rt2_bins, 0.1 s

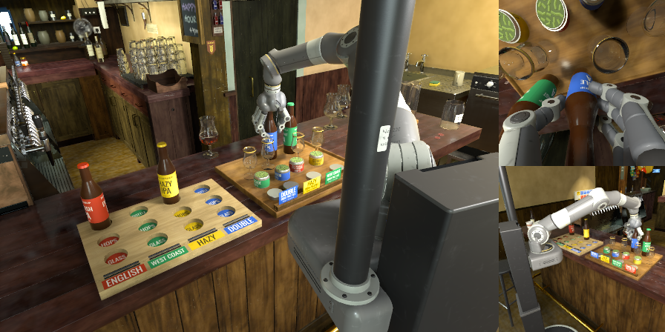R 813 -34 136, 19 -1 -98, 5 100 0, 51, tips 0 -38 175, 30 20 178, 0 36 178, -30 22 178. Base. Camera -376 403 622, 85 -25 -46, -29 -95 -4

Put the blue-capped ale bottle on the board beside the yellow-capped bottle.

0 128 130 134 128 128 128 195 128 128 128 128 128 128 128 128 128 128 128 128 128 128 128
